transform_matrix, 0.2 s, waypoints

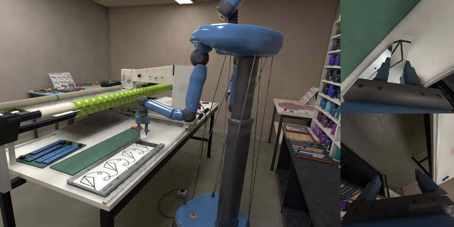R 335 -519 1064, 27 -32 -91, 96 20 22, 94. L 342 451 921, 0 0 -100, -41 -91 0, 38. Base. Camera -846 1156 1422, 76 -60 -25, -61 -79 5
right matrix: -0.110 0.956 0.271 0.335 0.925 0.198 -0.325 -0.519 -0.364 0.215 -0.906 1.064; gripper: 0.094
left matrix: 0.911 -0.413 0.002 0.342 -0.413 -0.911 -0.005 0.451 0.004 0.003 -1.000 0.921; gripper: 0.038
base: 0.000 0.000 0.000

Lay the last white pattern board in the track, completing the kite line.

left matrix: 1.000 -0.007 0.004 0.304 -0.007 -1.000 -0.003 0.460 0.004 0.003 -1.000 0.920; gripper: 0.030
